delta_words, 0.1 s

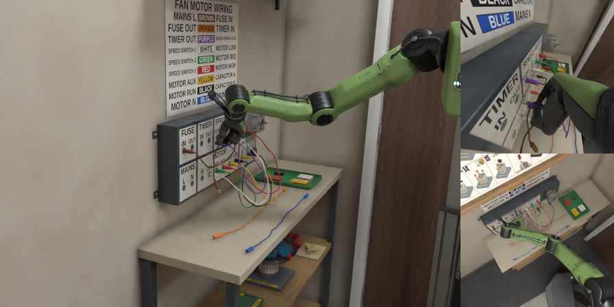R -23 381 1537, -43 89 13, 48 10 87, 0, tips 17 35 107, 19 55 108, 6 45 64, -10 43 57. Base. Camera 647, 1 25 97, 100 -2 0

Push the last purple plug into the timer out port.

R left 3 up 4 away 4 tipaway 0 open 1t500506498i501495497m500500500r500500500 B500500500
